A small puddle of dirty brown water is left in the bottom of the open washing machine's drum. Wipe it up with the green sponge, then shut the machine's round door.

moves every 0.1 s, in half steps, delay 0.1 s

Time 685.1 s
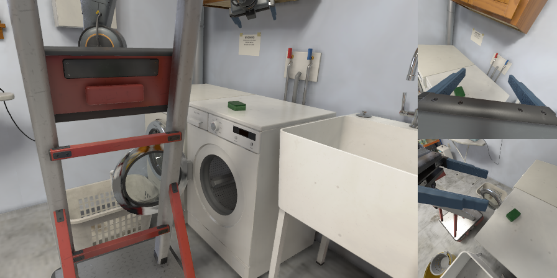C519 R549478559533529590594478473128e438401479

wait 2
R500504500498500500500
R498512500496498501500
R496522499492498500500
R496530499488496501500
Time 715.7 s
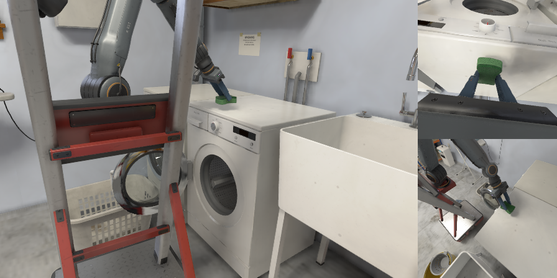C519 R529567606551578535444500583047e442444517

R560526530502498498500
R539530520
R521530512
R509524506
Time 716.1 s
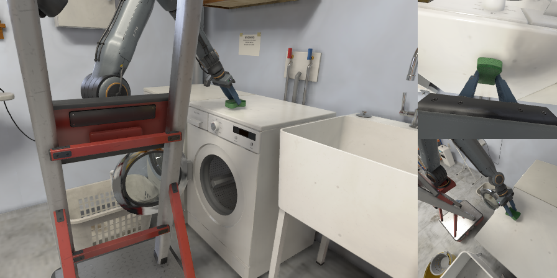C519 R539573611552578536443500582047e450449524

R504514501
R500506500
hold
hold
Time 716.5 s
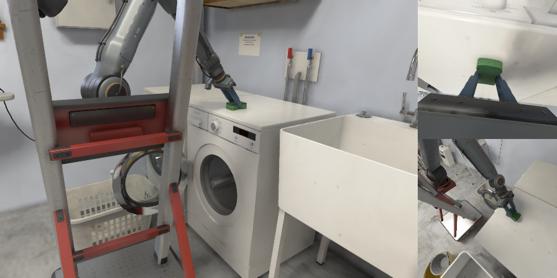C519 R539575611552577536443500582047e451450525

hold
R500502500500500500540
hold
hold
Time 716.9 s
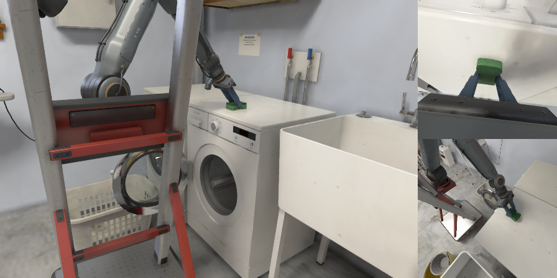C519 R539575611552577536443500582047e451450525

hold
hold
R500498500
R498490498
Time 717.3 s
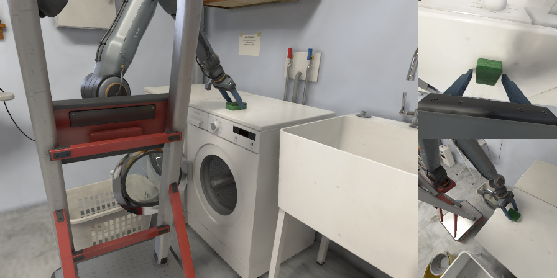C519 R539575611552577536443500582087e451450525

R493478495
R474464491500502500500
R447452489498506500500
R422458488498510502497
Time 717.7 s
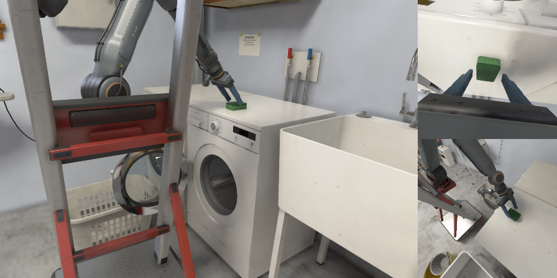C519 R533568610553578535445500584087e445446521

R404484492499512504500
R397508496497514505500
R394522500497514505500
R394530502497514505460
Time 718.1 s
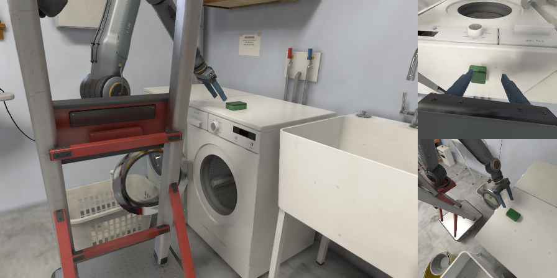C519 R512568609554579528454500589084e435443518

R398536503497514505460
R399538505499514504460
R399540505498514502474
R399542505498514502477
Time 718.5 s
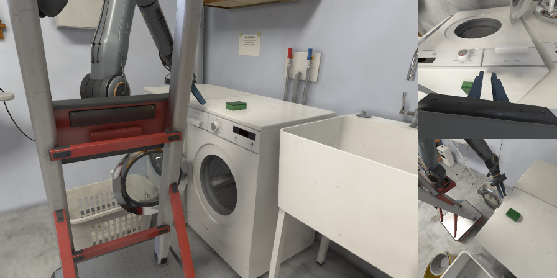C519 R490575610556580522464500593017e428444523

R403542506498514502500
R403544506498512502500
R403546506500512502500
R404548508500514502500
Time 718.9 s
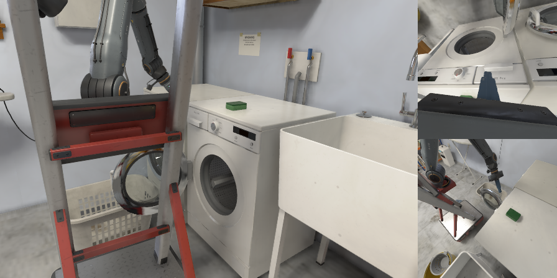C519 R468585611557581516473500596000e421447532

R406548508498514502500
R406550508498512502500
R408552508500512502500
R408554509500514502500
